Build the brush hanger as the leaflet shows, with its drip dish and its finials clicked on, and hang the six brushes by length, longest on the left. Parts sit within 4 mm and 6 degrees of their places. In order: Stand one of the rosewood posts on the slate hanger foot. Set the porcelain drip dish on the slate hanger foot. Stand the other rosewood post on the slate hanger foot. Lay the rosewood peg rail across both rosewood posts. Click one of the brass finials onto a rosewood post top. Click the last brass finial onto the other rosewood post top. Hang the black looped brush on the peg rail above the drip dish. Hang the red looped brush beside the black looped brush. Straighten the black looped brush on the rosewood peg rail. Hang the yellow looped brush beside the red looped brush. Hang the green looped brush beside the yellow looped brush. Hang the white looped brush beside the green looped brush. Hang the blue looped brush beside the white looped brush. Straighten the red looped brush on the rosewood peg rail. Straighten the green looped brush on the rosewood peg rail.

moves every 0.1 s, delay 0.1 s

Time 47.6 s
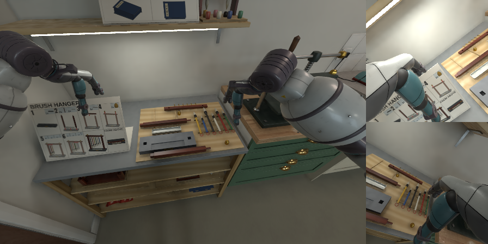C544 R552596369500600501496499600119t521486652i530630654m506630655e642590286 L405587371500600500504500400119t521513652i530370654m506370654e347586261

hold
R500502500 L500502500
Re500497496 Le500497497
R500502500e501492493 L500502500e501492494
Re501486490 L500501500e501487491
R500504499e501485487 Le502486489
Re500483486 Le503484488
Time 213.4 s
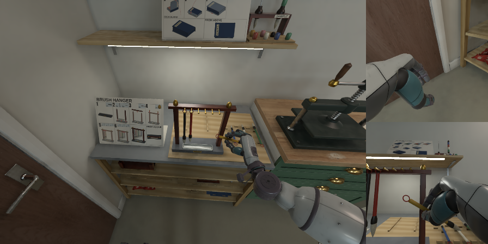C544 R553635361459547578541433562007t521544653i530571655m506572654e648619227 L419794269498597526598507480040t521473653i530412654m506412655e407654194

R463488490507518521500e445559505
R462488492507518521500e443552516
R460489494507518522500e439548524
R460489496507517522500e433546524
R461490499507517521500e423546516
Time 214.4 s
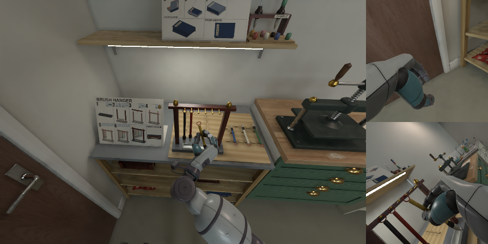C544 R520623358498506600599485503007t521544653i530571655m506572654e577661242 L419794270498597526598507480040t521473653i530412654m506412655e408654194

R491497523502510512500e454504521
R497498515501506507500e476500513
Re491499505
hold
hold
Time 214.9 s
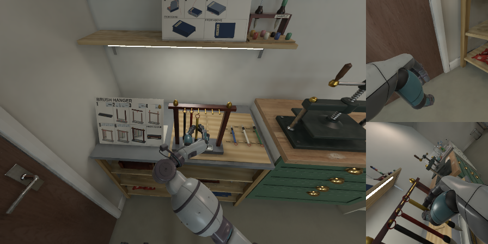C544 R517622365510503599599500490007t521544653i530571655m506572654e564662247 L419794270498597526598507480040t521473653i530412654m506412655e408654194

R501500505
R503499510501500500500
R503500513
R502500513501500501500
R501500514
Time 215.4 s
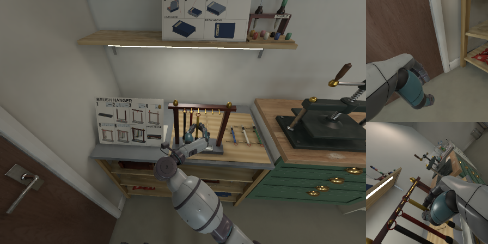C544 R518622369510502599599501490007t521544653i530571655m506572654e564661249 L419794269498597526598507480040t521473653i530412654m506412655e407654193

R501500514
R501502511
R500504507
R500504503
hold
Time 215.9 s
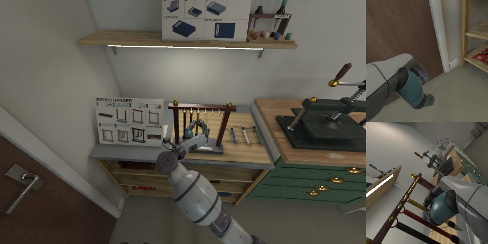C544 R518623374510502599599501490007t521544653i530571655m506572654e562661252 L419794269498597526598507480040t521473653i530412654m506412655e407654193

hold
hold
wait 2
R500500499t501510497i499493498m500497499
R501500499t500503499i500498499m500499499
Rt500499500i500501500m500501500
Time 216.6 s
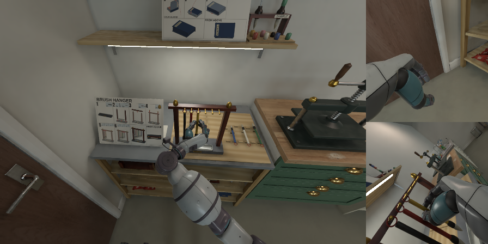C544 R518623374510502599599501490008t521544653i530571655m506572654e563661252 L419794269498597526598507480040t521473653i530412654m506412655e407654194

hold
Rt500499500i500501500m500501500
Ri500501500m500501500
Rt500498500i500502500m500502500
Rm500502500
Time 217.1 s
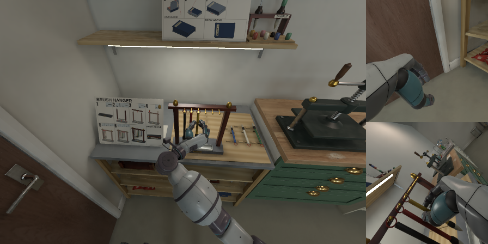C544 R518623374510502599599501490012t521542653i530573655m506574654e563661252 L419794269498597526598507480040t521473653i530412654m506412655e407654194

hold
Ri500502500
hold
Rt501499500
R501500500m500501501
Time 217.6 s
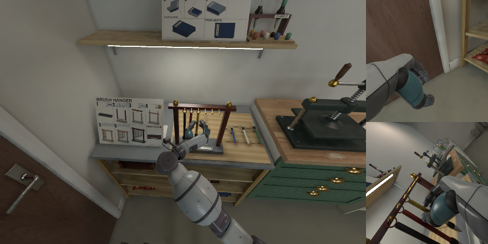C544 R518623374510502599599501490016t521540653i530576655m506576654e563661252 L419794269498597526598507480040t521473653i530412654m506412655e407654194

hold
hold
hold
R499500487e506502494
R499500474500499498500
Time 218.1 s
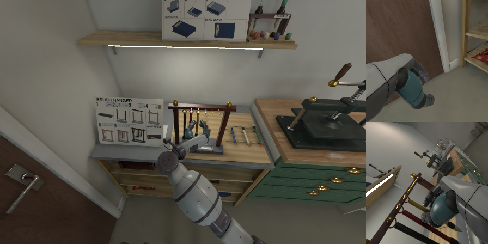C544 R519623373510502599599501490017t521539653i530576655m506577655e564661251 L419794269498597526598507480040t521473653i530412654m506412655e408654193

R503501470499493491500
R508500474498486484500i500501500
R515502478497483479500
R520503481496482477500e582479484
R522504484496482477500e586470488
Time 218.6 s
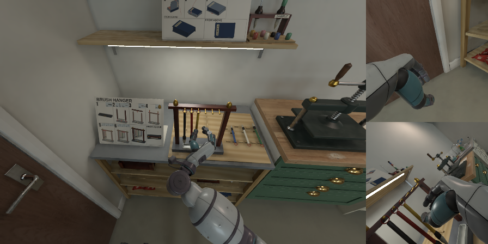C544 R522623359489507599596474512017t521539653i530577655m506577655e592657241 L419794269498597526598507480040t521473653i530412654m506412655e407653193

R524504485497482477500e586462490
R526505487497482476500
R528506490497483476500
R529506494496483476500
R530507497496483476500
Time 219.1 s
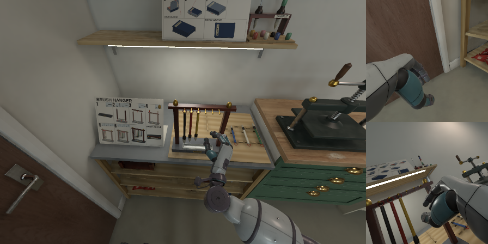C544 R534627353466522591569439540017t521539653i530577655m506577655e633633237 L419794269498597526598507480040t521473653i530412654m506412655e407653193

R531507499496483476500
R531508501496483476500
R532508504495484476500
R533509507495484476500
R533509510495483476500
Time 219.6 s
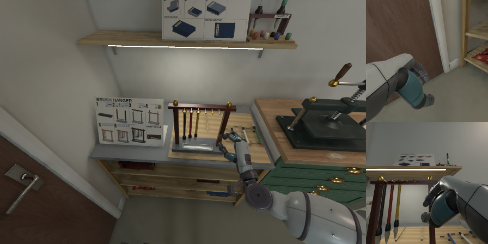C544 R550632354456546577523423559017t521539653i530577655m506577655e661597239 L419794269498597526598507480040t521473653i530412654m506412655e407653193

R533509512494483476500
R534509514494484476500
R534509516494484477500
R534510518493484478500
R533510520493485478500
